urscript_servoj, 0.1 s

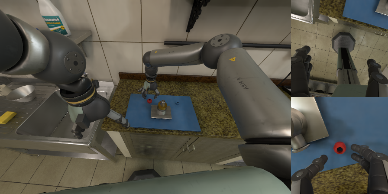R joints 106 9 -125 73 -63 24 87, 625 -93 71, 0 -1 -100, 38 92 0, 55, tips 0 -37 145, 23 35 147, 0 35 147, -23 99 132. L joints 148 36 -100 142 -63 47 -66, 293 115 302, 0 0 -100, 0 -100 0, 126, tips 0 76 145, 23 -74 147, 0 -74 147, -23 -74 147. Torso joints 887. Base. Camera 134 -7 609, 67 -7 -74, -10 -99 0
servoj([1.8582, 0.1650, -2.1890, 1.2708, -1.1014, 0.4271, 1.5104]) # right
rq_move(144) # right
set_thumb([0.000, -0.037, 0.145]) # right
set_index([0.023, 0.035, 0.147]) # right
set_middle([0.000, 0.035, 0.147]) # right
set_ring([-0.023, 0.099, 0.132]) # right
servoj([2.5913, 0.6220, -1.7512, 2.4822, -1.1033, 0.8271, -1.1522]) # left
rq_move(0) # left
set_thumb([0.000, 0.076, 0.145]) # left
set_index([0.023, -0.074, 0.147]) # left
set_middle([0.000, -0.074, 0.147]) # left
set_ring([-0.023, -0.074, 0.147]) # left
set_torso([0.887])
set_base([0.000, 0.000, 0.0000])

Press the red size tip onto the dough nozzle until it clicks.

servoj([1.8346, 0.1604, -2.1932, 1.2613, -1.0876, 0.4086, 1.5074]) # right
rq_move(160) # right
set_thumb([0.000, -0.034, 0.145]) # right
set_index([0.023, 0.032, 0.146]) # right
set_middle([0.000, 0.033, 0.146]) # right
set_ring([-0.023, 0.102, 0.130]) # right
set_base([0.000, 0.000, -0.0002])
